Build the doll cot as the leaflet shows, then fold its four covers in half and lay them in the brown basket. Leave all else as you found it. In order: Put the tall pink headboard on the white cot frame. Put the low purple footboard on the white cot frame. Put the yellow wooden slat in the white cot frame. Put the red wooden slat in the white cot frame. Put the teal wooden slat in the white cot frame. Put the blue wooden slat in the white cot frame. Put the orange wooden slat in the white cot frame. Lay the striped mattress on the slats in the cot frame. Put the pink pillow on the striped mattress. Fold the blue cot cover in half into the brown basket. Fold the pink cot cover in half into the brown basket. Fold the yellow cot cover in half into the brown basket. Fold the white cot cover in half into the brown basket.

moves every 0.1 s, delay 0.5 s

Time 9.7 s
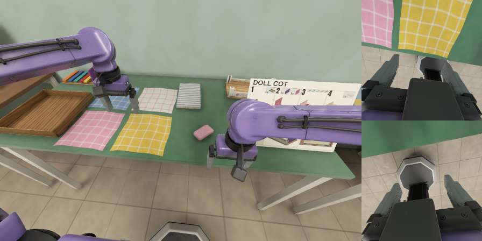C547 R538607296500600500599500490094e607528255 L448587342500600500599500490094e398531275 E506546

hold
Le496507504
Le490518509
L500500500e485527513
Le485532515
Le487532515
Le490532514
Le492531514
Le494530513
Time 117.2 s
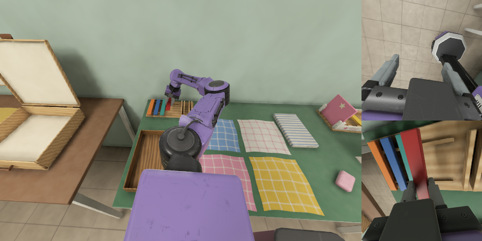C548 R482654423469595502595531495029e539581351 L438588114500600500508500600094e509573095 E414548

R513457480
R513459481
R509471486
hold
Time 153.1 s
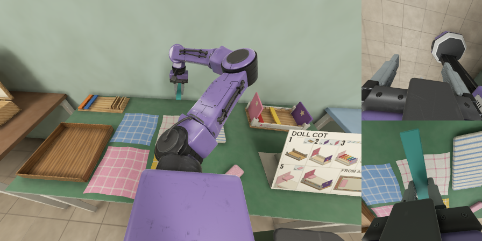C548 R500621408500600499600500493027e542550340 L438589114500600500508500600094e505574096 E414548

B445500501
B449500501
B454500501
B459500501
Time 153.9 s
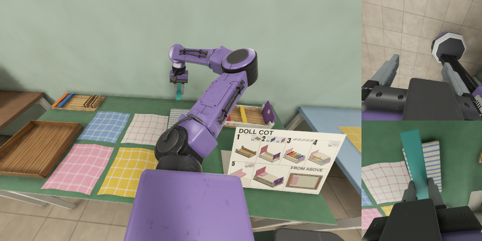C548 R500621408500600499600500493027e543550340 L438589114500600500508500600094e506574096 E414548

B485500500
B491500500
B497500498
B500500491
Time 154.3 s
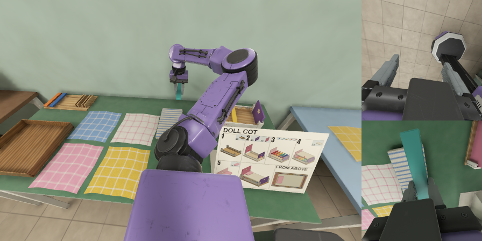C548 R500621408500600499600500493027e545550340 L438589114500600500508500600094e509574096 E414548

B500500477
R501500500 B500500461
L501499501 B500500448
R503500500 L500499501 B500500438
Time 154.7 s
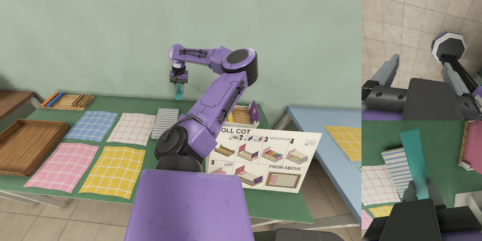C548 R500621408500600499600500493027e545550340 L437589114500600500508500600094e509574096 E414548

B500500431
R501500500 B500500427
L499501500 B500500427
B500500431
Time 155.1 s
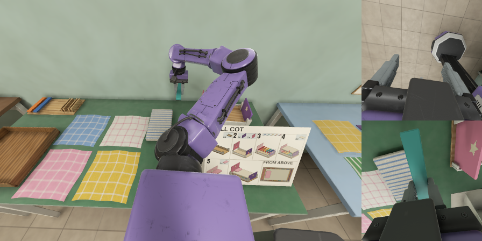C548 R501621408501600499600499493027e546550340 L438589114500600500508500600094e510574096 E414548

B500500437
B500500447
B501500460
R498499499 L501500499 B501500475
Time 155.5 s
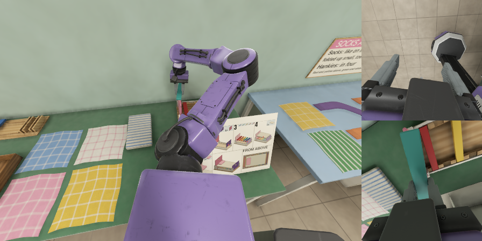C548 R501621408500600499600500492027e543550341 L437589114500600500508500600094e513574095 E414548

B500500489
R497500499 L501500499
R499500500
L501500499
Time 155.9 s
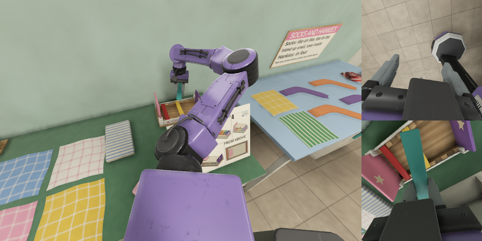C548 R501622408500600499600500492027e544550340 L437589114500600500508500600094e511574095 E414548

hold
hold
hold
hold
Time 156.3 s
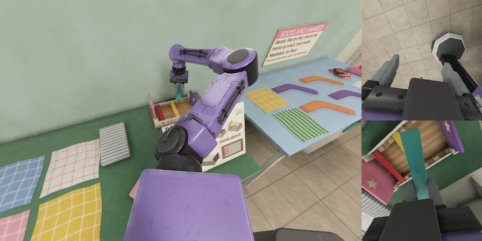C548 R501621408500600499600500493027e546550340 L437589114500600500508500600094e509574096 E414548

R503509505500494500500
R505519511500489500500
R507527515500484500500
R507529517500483500500
R507529517501483500500
R507528516501483500500
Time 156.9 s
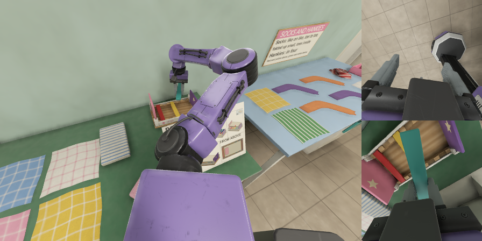C548 R501621408500600499600500493027e546550340 L438589114500600500508500600094e509574096 E414548

R507528515501483500500
R507528515501484500500
R505530511501489500500
R503532506e497518506
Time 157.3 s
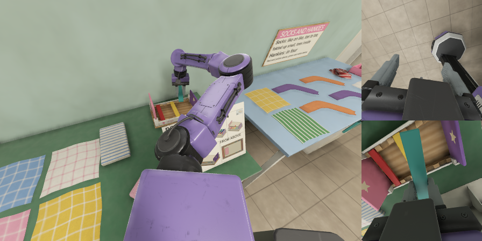C548 R503629413500600499600500508027e545555343 L438589114500600500508500600094e509574095 E414548

R501533501e498515504
R500533500
R501532499
R500531500
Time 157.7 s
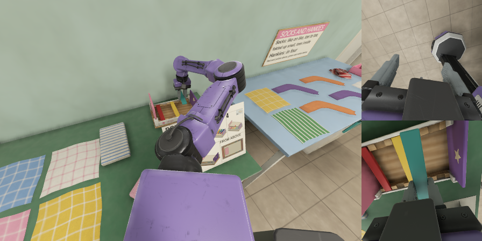C548 R505639418500600499596500528027e543562347 L438589114500600500508500600094e509574096 E414548

R500522500
hold
hold
hold
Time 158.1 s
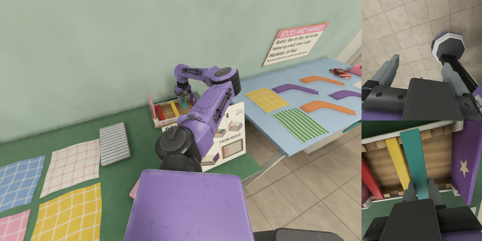C548 R506650420500600500595500533027e541567349 L438589114500600500508500600094e509574096 E414548

hold
hold
R500502500
R500504500
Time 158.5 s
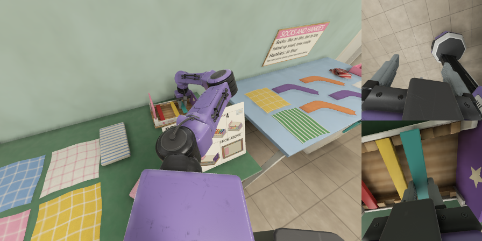C548 R506659419500600500595500533027e540570350 L438589114500600500508500600094e509574095 E414548

R499507500
R499509500
R500510500
R500510500500499500500
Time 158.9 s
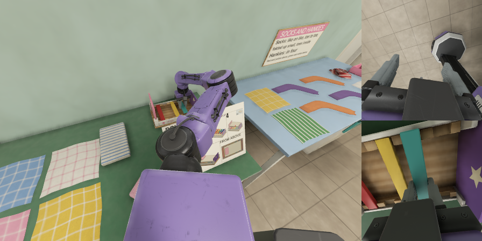C548 R506659420500600500595500533027e540570350 L438589114500600500508500600094e509574096 E414548

R500509500
R500507500
R500506500
R500505500
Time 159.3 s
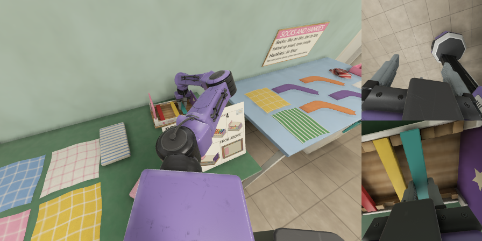C548 R506661420500600500595500533027e539571351 L438589114500600500508500600094e509574096 E414548

hold
hold
hold
R500501500500500500510
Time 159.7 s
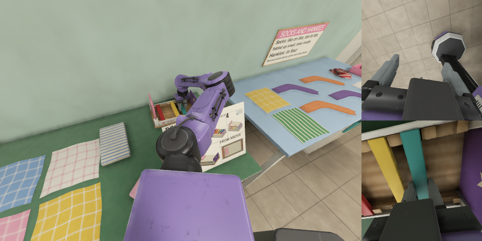C548 R506665420500600500594500533027e538572352 L438589114500600500508500600094e509574096 E414548

R500500500500500500508
hold
hold
hold
hold
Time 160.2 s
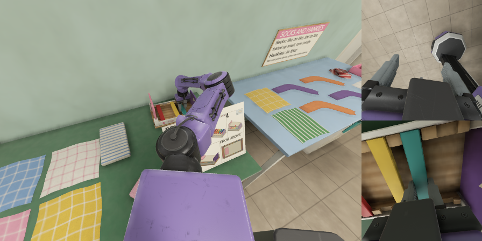C548 R506665420500600500594500533027e538573352 L438589114500600500508500600094e509574096 E414548

hold
R500485500
R500470500
R500457500
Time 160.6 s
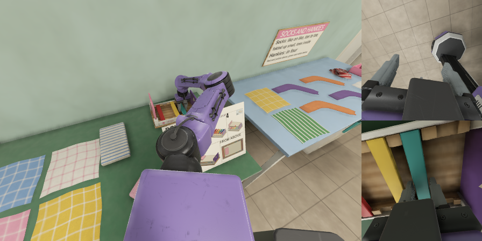C548 R506665420500600500594500533035e538572352 L438589114500600500508500600094e509574096 E414548

R500452499e510487493
R500450500
R500451499499501500500
R498458495499506500500
R495465490499511500500
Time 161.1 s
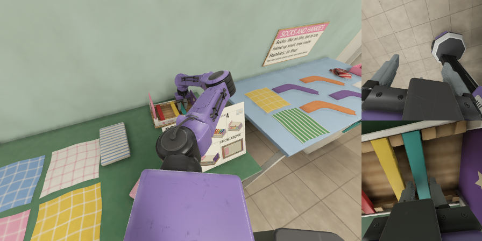C548 R506661419500600500594500533035e539571351 L438589114500600500508500600094e509574095 E414548

R492470486500515500500
R492472485500517500500
R492473485500518500500
R492474485499518500500
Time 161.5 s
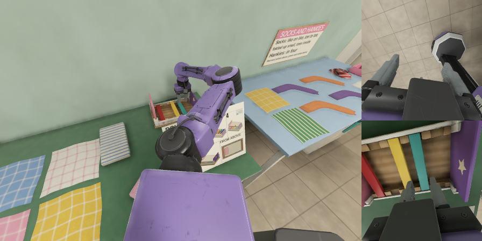C548 R506644420500600500594500533035e542565348 L438589114500600500508500600094e509574096 E414548

R492473485499517500500
R492475486499516500500e502484491
R494482490500511500500
R497491494
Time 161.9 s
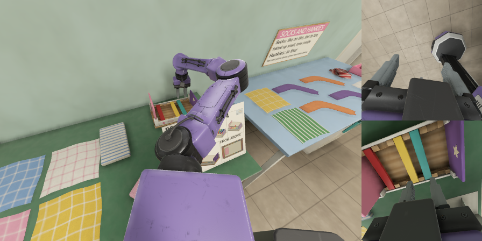C548 R504633416500600501598500518035e544558345 L438589114500600500508500600094e509574096 E414548

hold
R500500500
hold
hold
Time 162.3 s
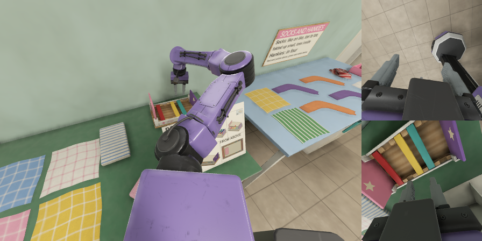C548 R501625411500600500600500500035e545551341 L438589114500600500508500600094e509574096 E414548

B500500503
B500500514
B500500530
R498500499 L501500499 B500500546
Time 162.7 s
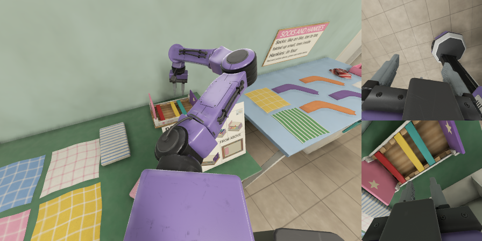C548 R500621409500600500600500492035e545550340 L438589114500600500508500600094e509574096 E414548

B500500557
B500500566
R499500500 B500500571
B500500573
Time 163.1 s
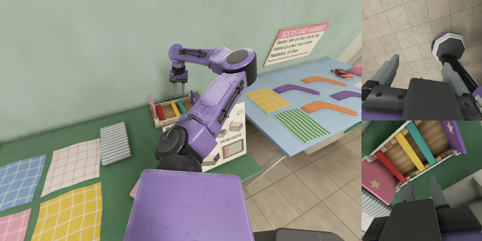C548 R500621409500600500600500492035e545550340 L438589114500600500508500600094e509574096 E414548

L501500500 B500500570
B500500564
L500500500 B500500555
B500500543
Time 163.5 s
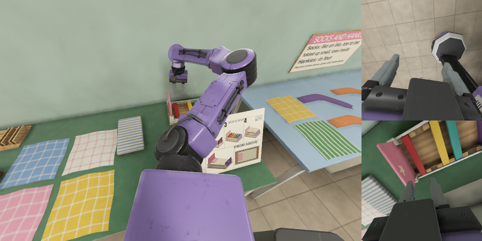C548 R500621409500600500600500493035e545550340 L438589114500600500508500600094e510574096 E414548

R501500500 B500500528
L499500501 B500500512
R503500501 B502500502
B507500499
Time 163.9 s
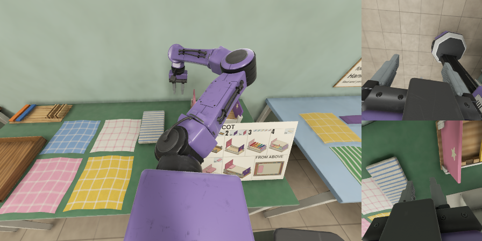C548 R500621409500600500600500493035e545550341 L438589114500600500508500600094e510574096 E414548

B513500499
B519500499
R497500499 B524500499
B529500500
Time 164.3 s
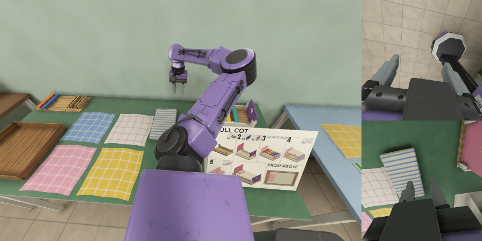C548 R500621409500600500600500493035e545550341 L438589114500600500508500600094e510574096 E414548

B535500500
B540500500
B544500500
B548500500
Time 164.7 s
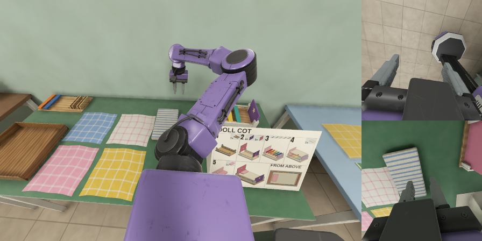C548 R500621409500600500600500493035e545550340 L438589114500600500508500600094e509574096 E414548

B553500500
L499500500 B557500500
B561500500
B564500500
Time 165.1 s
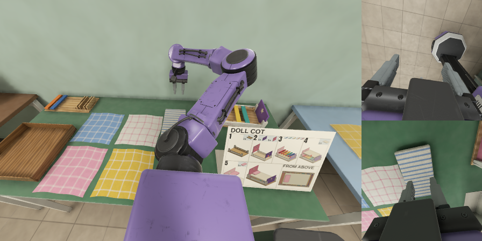C548 R500621409500600500600500493035e542550341 L438589114500600500508500600094e506574096 E414548

B567500500
B569500499
B571500499
B573500500
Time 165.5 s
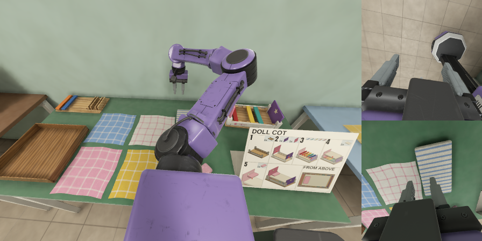C548 R500621409500600500600500493035e545550340 L438589114500600500508500600094e509574096 E414548

B574500500
B575500500
B575500500
B576500500
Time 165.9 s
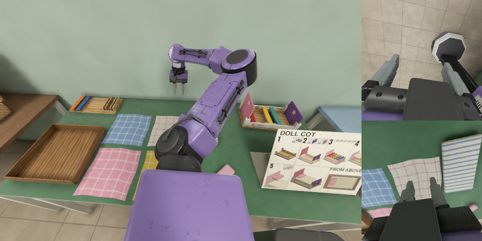C548 R500621409500600500600500493035e545550340 L438589114500600500508500600094e509574096 E414548

B575500500
B574500500
B573500499
B571500499
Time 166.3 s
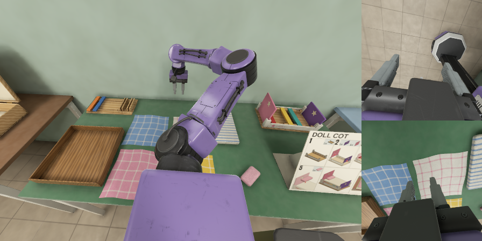C548 R500621409500600500600500493035e545550340 L438589114500600500508500600094e509574096 E414548

B569500500
B566500500
B564500500
B560500500
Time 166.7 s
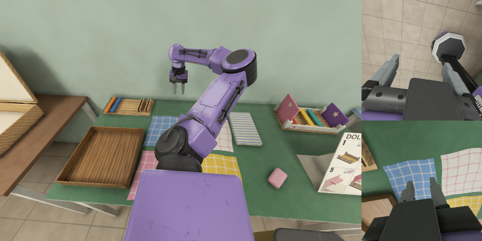C548 R500621409500600500600500493035e542550341 L438589114500600500508500600094e506574096 E414548

B557500500
B553500500
B549500500
B544500500
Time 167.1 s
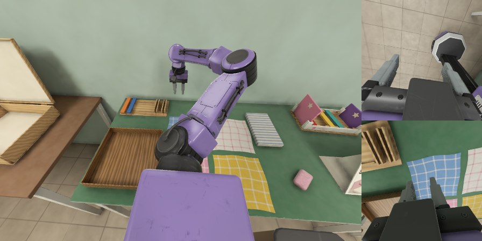C548 R500621409500600500600500493035e546550340 L438589114500600500508500600094e510574096 E414548

B539500499
B534500500
B529500500
B523500500
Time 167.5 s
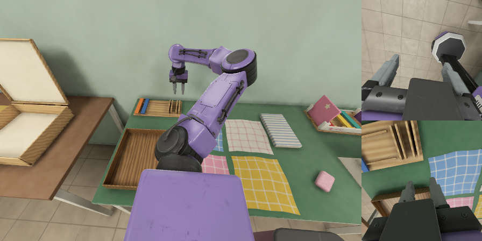C548 R500621409500600500600500493035e546550340 L438589114500600500508500600094e510574096 E414548

B518500500
B513500500
B507500500
hold
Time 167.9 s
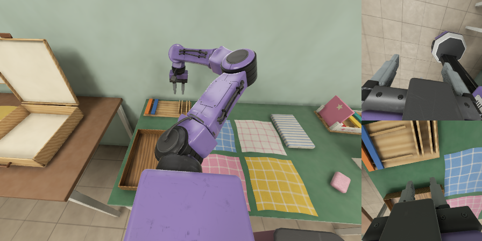C548 R500621409500600500600500493035e546550340 L438589114500600500508500600094e510574096 E414548

hold
R490511506
R477522512
R467531516
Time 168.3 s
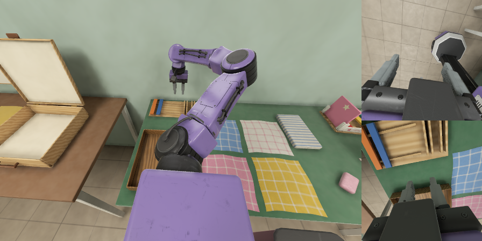C548 R500621409500600500600500493035e546550340 L438589114500600500508500600094e510574096 E414548

R466533518
R467532518
R467532517
R467532517501499501500
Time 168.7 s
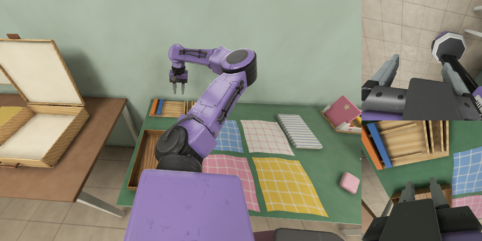C548 R499622410500600500600500492035e544550341 L437589114500600500508500600094e509574096 E414548

R466532517
R465532518
R465532518
R466533518
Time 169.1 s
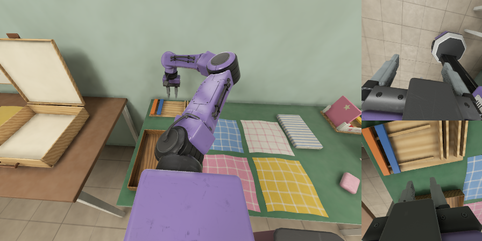C548 R490632414500600499600499492035e536556349 L438589114500600500508500600094e510574095 E414548

R469532516
R478531511
R488530506
R496529503
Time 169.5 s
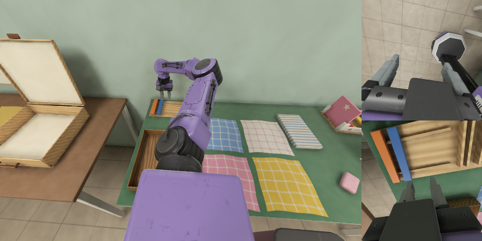C548 R477644421500600499600500493035e524564357 L438589114500600500508500600094e509574096 E414548

R500527501
R501518500
R500509500
hold
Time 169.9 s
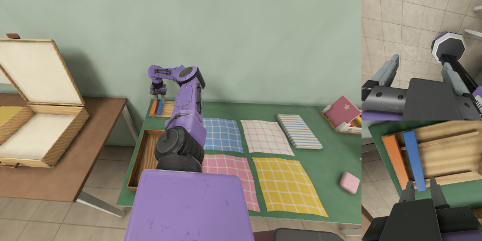C548 R467655427500600499600500493035e511573361 L438589114500600500508500600094e509574096 E414548

R500500500500499500500
R500500500
hold
hold
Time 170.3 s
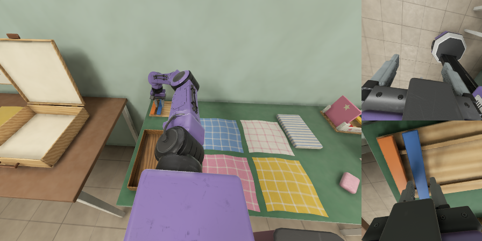C548 R466664427500600500600500493035e507577361 L438589114500600500508500600094e509574096 E414548

R499501500500501500500
R498503500
R498506500
R499509500
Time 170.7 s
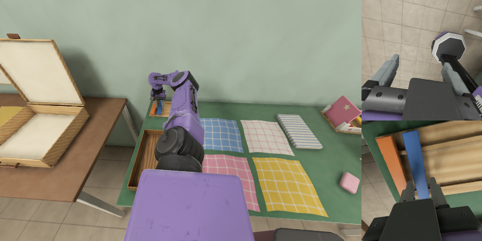C548 R466665427500600500600500494035e506577362 L438589114500600500508500600094e509574096 E414548

R499510500
R500510500
R500507500
hold
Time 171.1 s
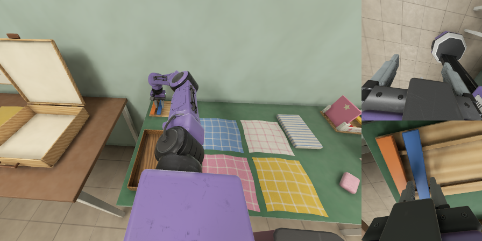C548 R465666427500600500600500493035e506578362 L438589114500600500508500600094e509574096 E414548

hold
R500500500
hold
hold
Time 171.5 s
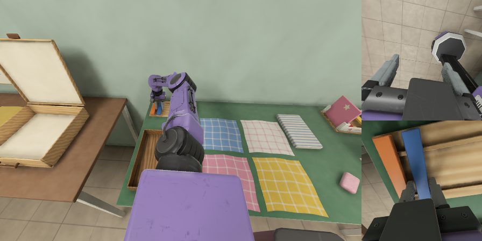C548 R465669427500600500600500493035e504579362 L438589114500600500508500600094e509574096 E414548

hold
hold
R499500499
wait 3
R500500500500500500495
hold
R500500500500500500495
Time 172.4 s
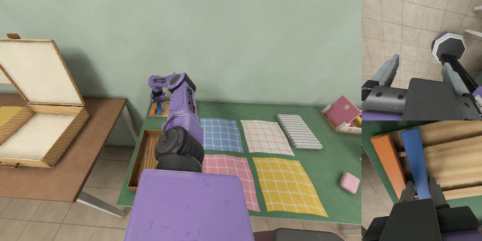C548 R465670427500600500600500493035e504580362 L438589114500600500508500600094e509574096 E414548

R500500500500500500495
R500500500500500500495
hold
R500500500500500500495
hold
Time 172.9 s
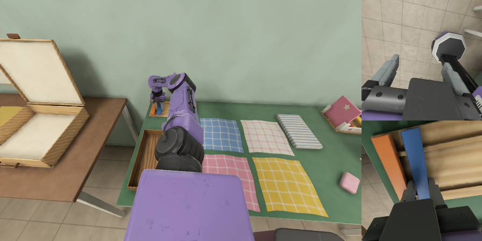C548 R465670427500600500600500493030e504580362 L438589114500600500508500600094e509574096 E414548

R500500500500500500504
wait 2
R500489500
R500478500
R500469501
R502467499
R512466493
R523465488
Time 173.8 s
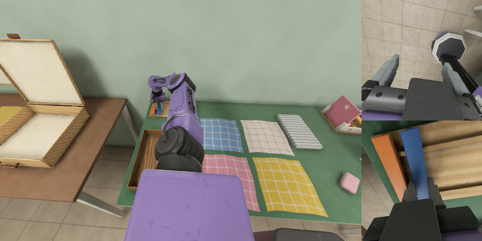C548 R465670427500600500600500493027e504580362 L438589114500600500508500600094e509574096 E414548

R532464483
R535464481
R535464481
R535465481
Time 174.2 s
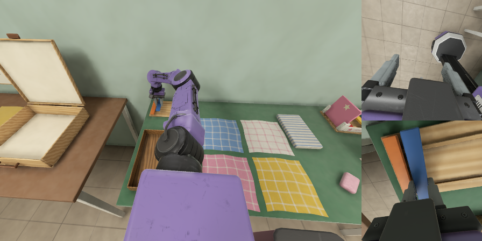C548 R465661427500600500600501493027e508576361 L438589114500600500508500600094e509574096 E414548

R535464481
R535464481
R536464481
R535464481
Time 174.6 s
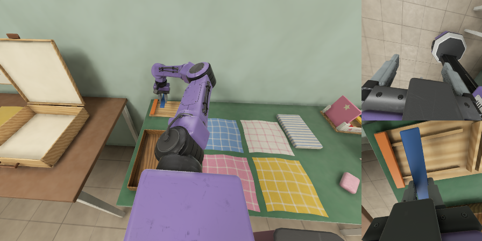C548 R475647422499600501600501493027e521567358 L438589114500600500508500600094e509574096 E414548

R535465481
R533467482499501499500
R523477487
R512487493
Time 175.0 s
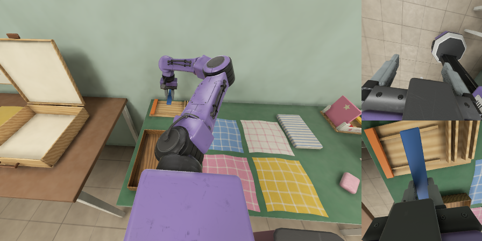C548 R487635415499600501600501493027e535559351 L438589114500600500508500600094e509574095 E414548

hold
hold
hold
hold
